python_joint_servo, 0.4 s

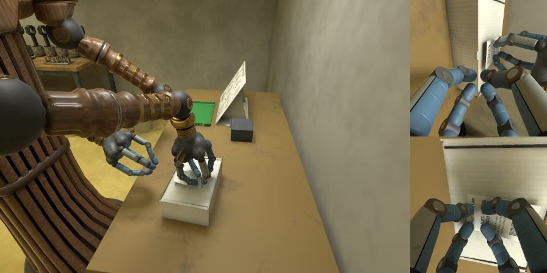R joints 25 92 -110 103 75 -68 -51, 689 -26 105, 21 0 -98, -68 72 -14, 28, tips 0 -25 179, 24 -5 178, -5 23 178, -25 0 179. L joints 27 53 -119 135 -16 -114 -41, 508 -30 129, 87 -2 -50, 37 70 61, 16, tips 0 18 179, 18 0 179, 0 -18 179, -18 0 179. Torso joints 344. Base. Camera 831 -591 659, -18 82 -55, 98 21 -1
right.servo_j([0.436, 1.614, -1.920, 1.794, 1.309, -1.185, -0.895])
right.gripper.move(0.028)
right.move_thumb(0.000, -0.025, 0.179)
right.move_index(0.024, -0.005, 0.178)
right.move_middle(-0.005, 0.023, 0.178)
right.move_ring(-0.025, 0.000, 0.179)
left.servo_j([0.463, 0.931, -2.079, 2.359, -0.280, -1.998, -0.709])
left.gripper.move(0.016)
left.move_thumb(0.000, 0.018, 0.179)
left.move_index(0.018, 0.000, 0.179)
left.move_middle(0.000, -0.018, 0.179)
left.move_ring(-0.018, 0.000, 0.179)
torso.move(0.344)
base.move(0.000, 0.000, 0.000)

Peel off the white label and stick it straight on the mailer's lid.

right.servo_j([0.451, 1.617, -1.941, 1.899, 1.262, -1.196, -0.795])
right.gripper.move(0.035)
right.move_index(0.031, -0.002, 0.181)
right.move_middle(-0.002, 0.030, 0.181)
left.servo_j([0.463, 0.930, -2.083, 2.356, -0.282, -1.996, -0.707])
left.move_thumb(0.000, 0.017, 0.179)
torso.move(0.346)
